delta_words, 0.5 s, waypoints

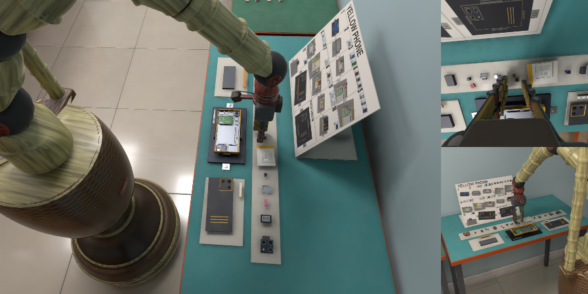R 102 795 514, 0 100 0, -10 0 -99, 33. Base. Camera 835, -3 86 50, 100 3 0

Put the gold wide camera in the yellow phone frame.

R left 1 down 18 ccw 1 B500500500
